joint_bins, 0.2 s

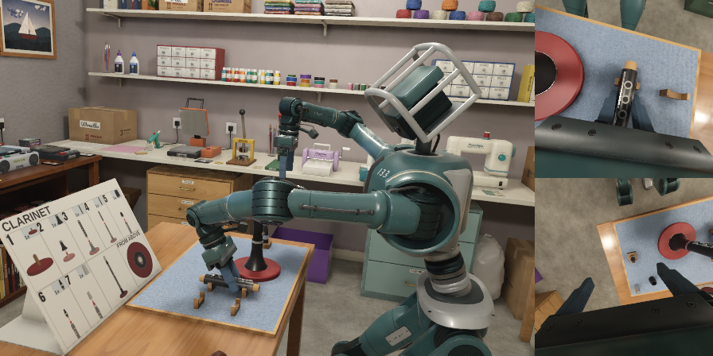R joints 120 48 -97 104 -66 100 -123, 419 -211 277, 0 0 -100, 0 100 0, 110. L joints 95 21 -118 67 -55 91 -143, 465 155 37, -50 0 -87, 0 100 0, 26. Torso joints 297. Base. Camera 166 1173 586, 22 -95 -23, -97 -24 6

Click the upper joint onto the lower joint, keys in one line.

128 128 128 128 128 128 128 255 140 129 124 134 135 131 130 0 128 128 128 128
